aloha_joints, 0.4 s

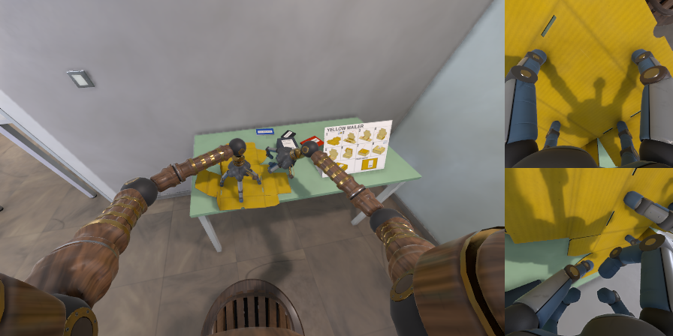R joints 53 48 -80 87 69 -58 -33, 804 -161 62, 39 56 -73, 41 61 68, 15, tips 0 0 179, 34 0 132, 0 34 132, -34 0 132. L joints 24 59 -87 84 59 -89 59, 695 27 18, 0 0 -100, -100 -1 0, 195, tips 0 110 179, 110 0 179, 0 -110 179, -110 0 179. Torso joints 374. Base. Camera 110 -6 816, 66 -4 -75, -6 -100 0
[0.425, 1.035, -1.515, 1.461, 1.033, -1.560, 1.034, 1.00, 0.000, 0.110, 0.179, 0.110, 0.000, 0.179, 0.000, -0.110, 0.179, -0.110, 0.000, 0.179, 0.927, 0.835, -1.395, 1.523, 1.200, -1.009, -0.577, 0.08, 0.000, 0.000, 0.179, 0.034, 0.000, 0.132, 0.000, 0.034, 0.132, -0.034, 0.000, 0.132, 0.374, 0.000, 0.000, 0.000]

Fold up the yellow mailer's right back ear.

[0.416, 1.022, -1.531, 1.435, 1.016, -1.541, 1.029, 0.95, 0.000, 0.103, 0.181, 0.107, -0.003, 0.179, 0.001, -0.109, 0.180, -0.106, -0.003, 0.180, 0.941, 0.834, -1.387, 1.501, 1.225, -1.014, -0.620, 0.08, 0.000, -0.001, 0.179, 0.034, 0.000, 0.132, 0.000, 0.034, 0.132, -0.035, 0.000, 0.132, 0.373, 0.000, 0.000, 0.000]
